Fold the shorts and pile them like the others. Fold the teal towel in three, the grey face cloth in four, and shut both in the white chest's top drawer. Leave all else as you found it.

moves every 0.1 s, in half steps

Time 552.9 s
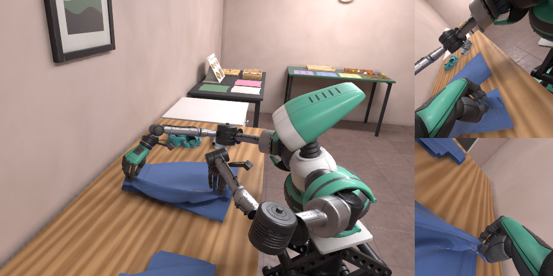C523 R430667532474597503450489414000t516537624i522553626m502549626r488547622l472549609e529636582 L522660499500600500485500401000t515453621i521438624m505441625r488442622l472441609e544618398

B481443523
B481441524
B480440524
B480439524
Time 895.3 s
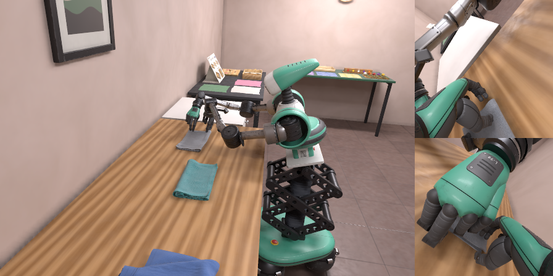C523 R486682714484598489479486403036t515521624i524572626m507572625r490540566l478539559e576656745 L510680710477597493479488403036t515479624i524428625m506427625r490460566l478461560e539653615

R500504500 L500508500
hold
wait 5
L502498500
hold
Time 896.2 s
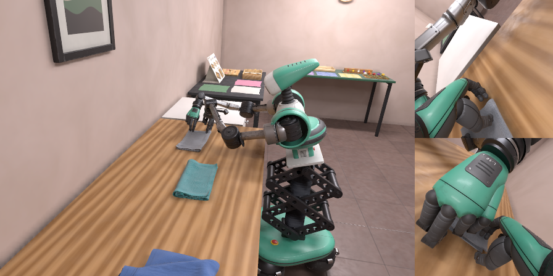C523 R486682714484598489479486403036t515521624i524572626m507572625r490540566l478539559e576656745 L510681710477597493479488403036t515479624i524428625m506427625r490460566l478461560e540653615

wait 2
R500500500 L500500500
R500504500 L498504500
R500508498 L498506498
R498510498 L500508498
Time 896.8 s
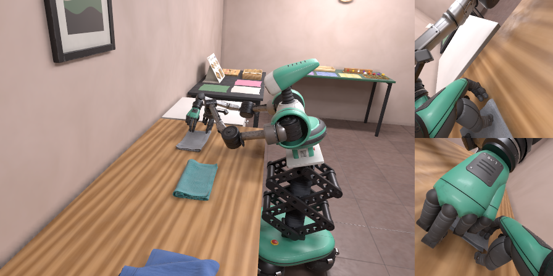C523 R485683714483598489479486403036t515521624i524572626m507572625r490540566l478539559e576656744 L510681710477597493479488403036t515479624i524428625m506427625r490460566l478461560e540653615

R498508498 L500510498
L498508498
Ri500501500
R498508500t499501500
Li501499500
Li501498500
hold
L500506498
Li500498501
hold
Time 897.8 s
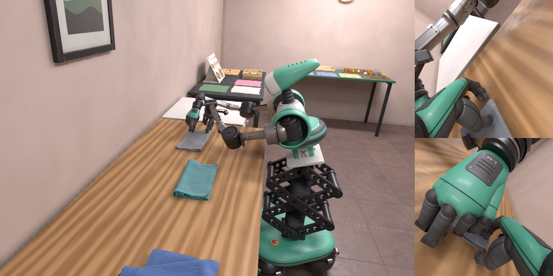C523 R485683714483598490479486403036t515521624i524572625m507572625r490540566l478539559e576656744 L510681710477597494479489403036t515479624i523428625m506427625r490460566l478461560e540654615

Ri499501500
Rt499501500 Li501498501
hold
Rt499503500i500497500m500497500 Lt500497500i501501500m500503500
R500506498t500505500i501495500m500495500 L497508497496502499500t500495500i500505500m500505500
R499508494m500495500 L497508495m500505500
R499506494t501505500i500495500m500495500 L496508491t500496500i500505500m500505500
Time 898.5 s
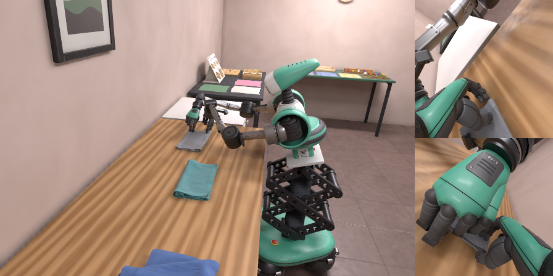C523 R485683714483598490479486403029t514524624i524569625m507568625r490540566l478539559e576656744 L510681710477597493478488403028t515475624i523431625m506432625r490460566l478461560e540653615

R498506492t501505500i500495500m500495500 L497506488t500496500i500505500m500505500
R496506493i500495500m500495500 L498506490t500496500i500505500m500505500
R498506492t500505500i500494500m500494500 L496506491t500496500i500505500m500505500
R499508494t500505500i500495500m500495500 L496506491t500496500i500505500m500505500
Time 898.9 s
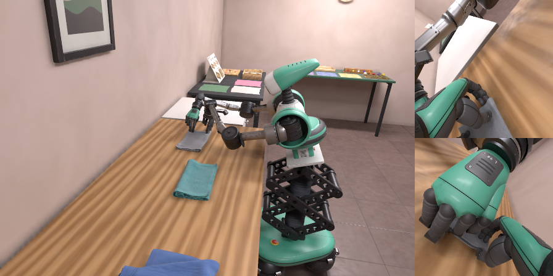C523 R485683713483598489479486403021t515528624i524564626m507563626r490540566l478539559e575656744 L510682709477597493478488403019t515471624i523436625m506437625r490460566l478461560e539654614

R499508494t500505500i500494500m500494500 L496506491t500496500i500505500m500505500
R499508494t500505500i500494500m500494500 L498506492t500496500i500505500m500505500
R499508494t500506500i500494500m500494500 L498506492t500495500i500506500m500506500
R499508494t501507499i500493499m500493499 L498508490t500494500i500506500m500506500
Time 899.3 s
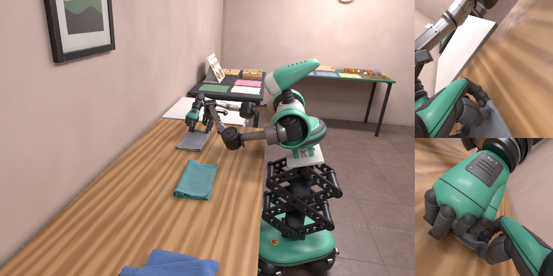C523 R485683711483598489479486403009t514533625i524557626m507556626r490540566l478539559e575656743 L509682707477597493478488403009t515467625i523442626m507443626r490460566l478461560e539654613

R499508494t501508499i500493499m500493499 L496508491t500494499i500506499m500507499
Rt501503499i500495500m499493499 Lt500493499i500507499m500508498
Rt500504499i499498500 L497506497t500497499i500507499m499508498
Rt501513497i498495498m499494497r500500499 Li500507499m499503498
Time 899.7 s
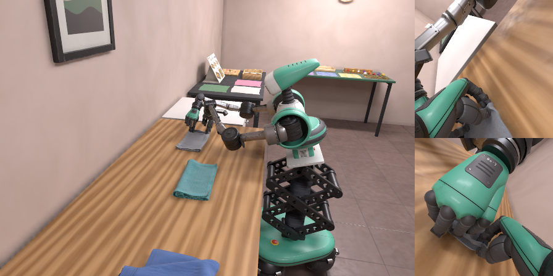C523 R485683710483598489479486403005t515532626i524552626m506552627r490540566l478539559e575656743 L509682706477597493478488403004t514467625i524447626m507447627r490460566l478461560e539654612

Rt502522493i498492496m499491494r500500497l501500497 L500508498t501492498i499504498m499505497
Rt503528490i498490495m499488493 Lt502483496i498506498m499508496r500500498l501500498
R498508502r500500497 Lt503476492i497508496m499512494r500500497
Rr500500497l501501498 Lt504474491i497509496m499512494r500500497l501500497
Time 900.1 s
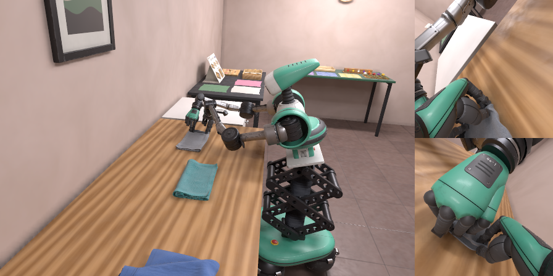C523 R485683710483598489479486403003t515533626i524549625m508551626r490540563l479539557e575657743 L509682706477597493478487403001t512466625i524450626m506448626r490460565l479461559e539654612

Rl501501498 Lr500500497
Rt502528490r500500497l500500498 Lr500500497l501500497
Rm496488494l500500498 Lm497512494r500500497
Rr500501497l500500498 Li497510496r500500497l500500498
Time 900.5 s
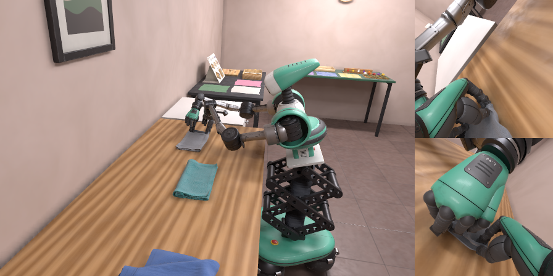C523 R484683710483598489479486403002t515533626i524549625m507552626r490540560l479540554e575656743 L509682706477597493478487403000t513465625i524449626m508449626r490460560l479461555e539654612

R500504502i497491496l500501498 L497502497r500499497l500500498
R500496500m502488494 L497494497l500499498
R500486498r500501499l500501499 L495484495500498500500r500499498
R499476496502500498500l500501499 L497476495r500499498l500499499
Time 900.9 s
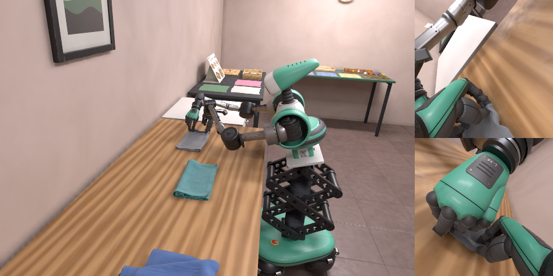C523 R484682710484598489479486403000t516534626i524548625m502549625r490541557l478541552e575656743 L509681706477597492479487403000t512464625i523450626m507449626r490459558l479460553e539654612

R501470494504500499500r499501499 L498470492502498500500l500499499
R500470492504500499500m503493496r499501499 L498470492504500499500r499499499
R500472490504500499500 L496472491504500499500r499499499l500499499
R497472488504500499500m501492495r500502499 L496474491504500499500
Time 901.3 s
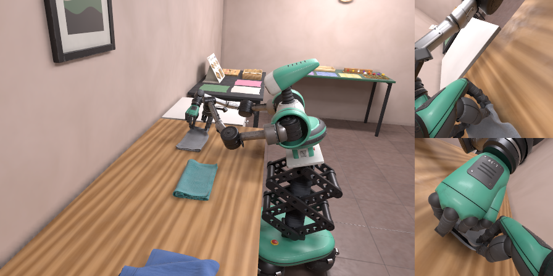C523 R484676709484598492479488403000t517534626i524548625m507548625r490542556l478542551e573653742 L508675704477597494479489403000t512464625i523450626m507449626r490458556l478459551e538652610

R497474488504500499500t501527490i496491496 L497474488504500499500
R497476488504500499500m498490495 L499474488504500499500r500499500
R498482490 L500482492
R499492494502500500500 L499492496502500498500
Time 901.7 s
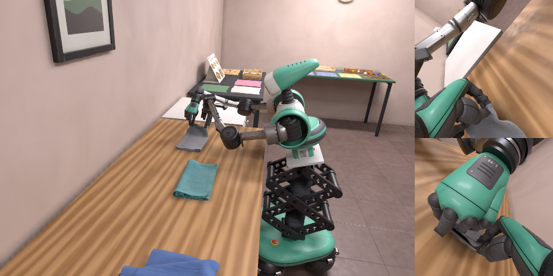C523 R484671706485599494479491403000t516535626i523548625m506548625r490543556l478542551e571651741 L508670702478597497479492403000t512464625i523450626m507449626r490457556l478458551e537651609

hold
hold
hold
R502498500
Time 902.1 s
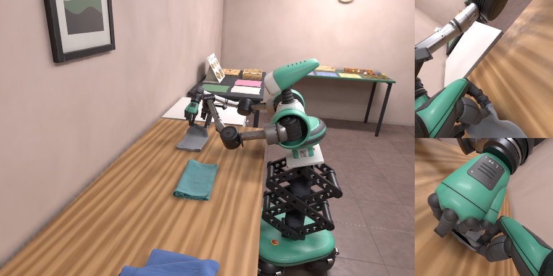C523 R484671706485599495479491403000t516535626i523548625m507547625r490543556l478542551e571650741 L508670702479598497479492403000t512464625i523450626m507449626r490457556l478458551e537651609

hold
R500498500 L500498498
R499490494 L501490494
R497480488502500500500 L499480486502500502500
R496474482504500501500 L498474482504500501500
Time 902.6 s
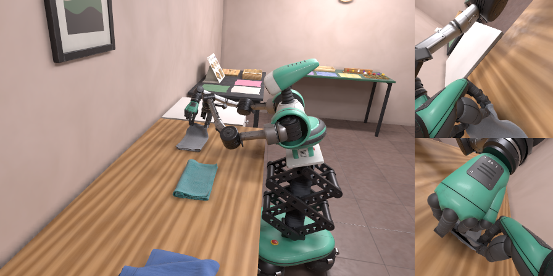C523 R483669705485599495479492403000t516535626i523548625m507547625r490543556l478542551e570649740 L507668701478598497479493403000t512464625i523450626m507449626r490457556l478458551e537651608

R496474480 L498474480504500499500
R495476479504500501500 L498476480504500499500
R495476479 L497476478504500499500
R495478477504500501500 L497478476504500499500
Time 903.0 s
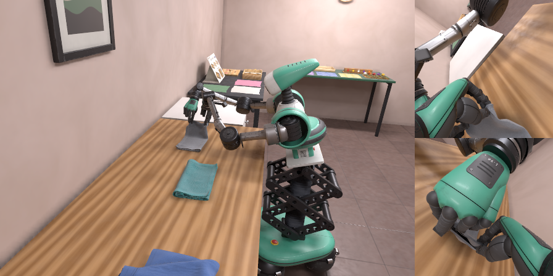C523 R482665702485599498479494402000t516535626i523548625m507547625r490543556l478542551e568647738 L507664698478598500479495402000t512464625i523450626m507449626r490457556l478458551e536650604

R494478475 L496478474504500499500
R496480472 L496480472
R496482472504500499500 L494484471502500500500
R493484469 L494484471504500499500
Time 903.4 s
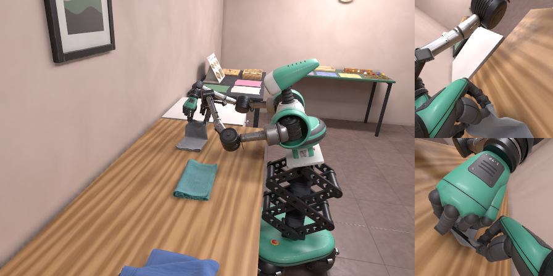C523 R481661696485599500479496402000t516535626i523548625m507547625r490543556l478542551e566644735 L506659692479598502479498402000t512464625i523450626m507449626r490457556l478458551e536650600

R493482467 L493484469
R492486465502500500500 L494484464504500499500
R494484464 L492486463504500499500
R493488461502500502500 L491488461503500497500
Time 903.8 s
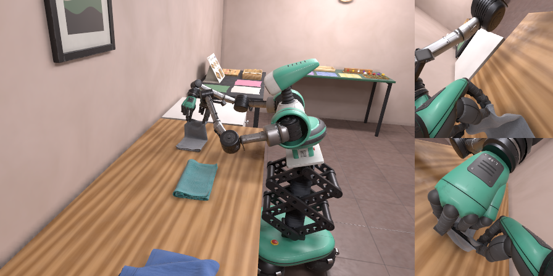C523 R480658689485599501479498402000t516535626i523548625m507547625r490543556l478542551e563641730 L504656685479598506479501402000t512464625i523450626m507449626r490457556l478458551e536651594

R491490461502500502500 L491490461
R491492461504500499500 L494492462504500499500
R492494463 L494496462e504504462
R493502461502500500500 L491502461504500499500
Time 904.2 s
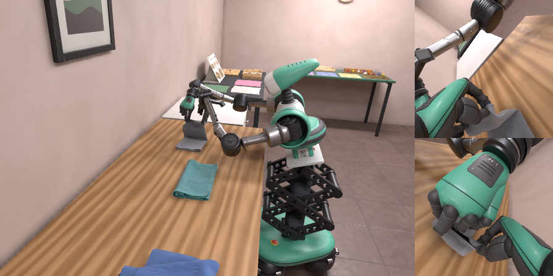C523 R478656682485599503479500402000t516535626i523548625m507547625r490543556l478542551e561639725 L503655677480598508479504402000t512464625i523450626m507449626r490457556l478458551e536652588

R493506461 L491504461504500499500
R492508463502500500500 L491510461505500497500
R491510461504500499500 L493510461506500499500
R491512461 L493514461504500499500
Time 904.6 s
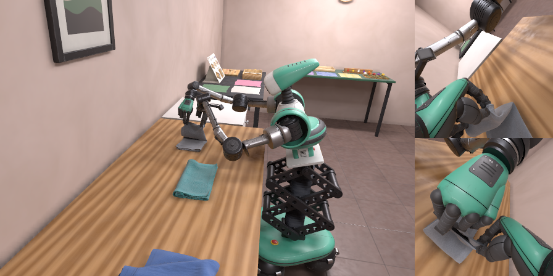C523 R476658674486599505479502402000t516535626i523548625m507547625r490543556l478542551e559638719 L501656670481597511479507403000t512464625i523450626m507449626r490457556l478458551e538655581

R494514462 L494514462504500499500
R494514464502500500500 L492514465504500499500
R493516467 L493516467504500499500
R493516467502500502500 L493516467504500499500
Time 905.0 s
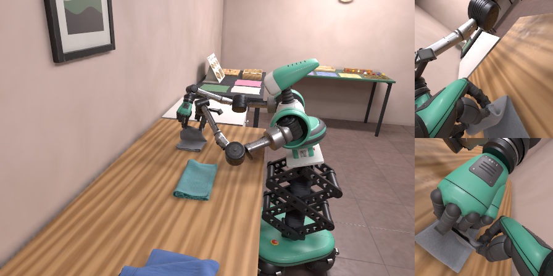C523 R475661668486599506479503402000t516535626i523548625m507547625r490543556l478542551e558637714 L500659663481597514479510403000t512464625i523450626m507449626r490457556l478458551e541658575

R493518469502500502500 L495520468503500497500
R496520470504500499500e497492478 L496520470503500497500
R496522470e496486480 L494522471504500499500
R494522473502500500500e498486482 L494522473504500499500
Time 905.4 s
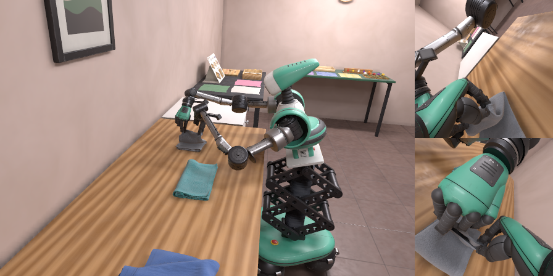C523 R473665661486599509479506402000t516534626i523548625m507547625r490543556l478542551e557636709 L498664656482597517479513403000t512464625i523450626m507449626r490457556l478458551e544661569

R494522475502500500500e498490480 L494522475504500499500
R497522476e496494480 L497522476
R497522478502500500500e498492482 L497524478502500500500
R498522480e499494484 L498522482
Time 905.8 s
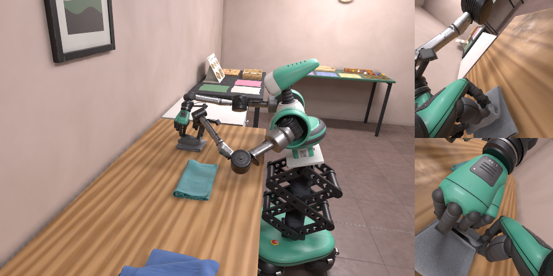C523 R472670656487599510479507403000t516534626i523548625m507547625r490543556l478542551e557634705 L497668652483597519479515403000t512464625i523450626m507449626r490457556l478458551e547664565

R496522482502500502500e499496484 L496522482502500500500
R498524482502500500500 L497522484502500500500
R499522486 L497524484502502500500
R498512492
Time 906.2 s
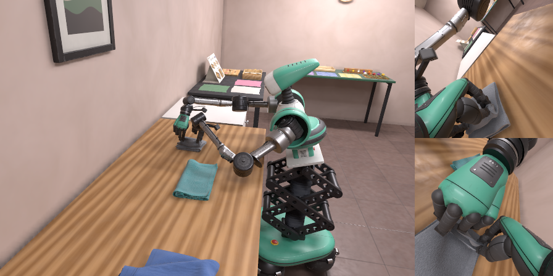C523 R472675653487599511479508403000t516534626i523548625m507547625r490543556l478542551e557634701 L496673648483596521479517404000t512464625i523450626m507449626r490457556l478458551e549666563

R499504496 L501506496500500500500
hold
hold
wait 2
L500498500
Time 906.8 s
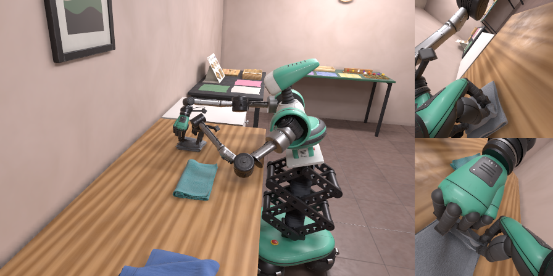C523 R472675652487598511479508403000t516534626i523548625m507547625r490543556l478542551e557634701 L496674648483596521479517404000t512464625i523450626m507449626r490457556l478458551e550666562

R500500502
hold
hold
hold
R502490508 L502492508
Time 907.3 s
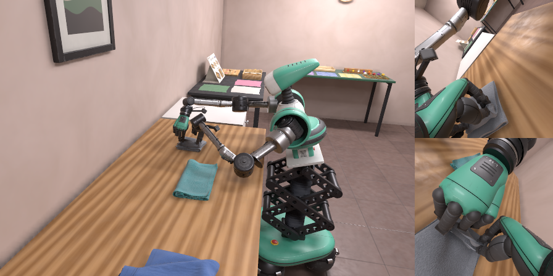C523 R472675652487598511479508403000t516534626i523548625m507547625r490543556l478542551e557634701 L496674648483596521479517404000t512464625i523450626m507449626r490457556l478458551e550666562

R503482514e500488520 L504484518498500500500
R504476520e503482530 L505478523
R505476521498498500500e503484530 L508478525496500501500
R507474523e505486532 L508476525
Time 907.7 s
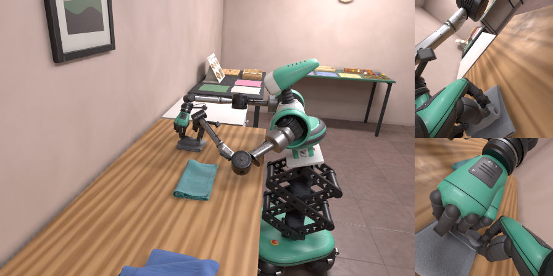C523 R472671656486599510479507402000t516534626i523548625m507547625r490543556l478542551e557631706 L497670652483597519479515403000t512464625i523450626m507449626r490457556l478458551e547664565

R508474525498500500500e503488534 L508478527496500501500
R506474527498500500500 L506480529
R506476527498500500500 L509482531496500501500
R506476529498500500500 L507482531496500501500
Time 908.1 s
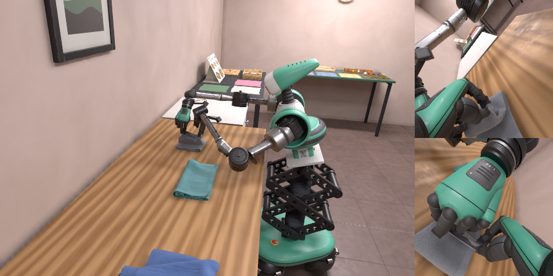C523 R474666662486599509479506402000t516534626i523548625m507547625r490543556l478542551e558630712 L499666658482597516479513403000t512464625i523450626m507449626r490457556l478458551e544662570

R506476529496500501500 L509484533496500501500
R506478529 L509486533496500501500
R506480529498500500500 L509488533496500501500
R506480529498500500500 L509490531496500501500
